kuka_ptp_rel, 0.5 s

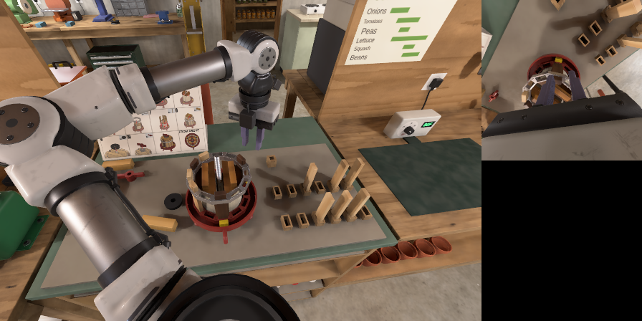R joints -47 111 76 112 65 94 -34, 653 -97 1113, 0 0 -100, -55 -83 0, 28. Torso joints 676. Base. Camera 249 -11 1469, 69 -10 -72, -14 -99 0

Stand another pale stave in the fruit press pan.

PTP_REL {A1 21.72, A2 -2.34, A3 4.27, A4 -5.10, A5 4.41, A6 -1.13, A7 -44.45}
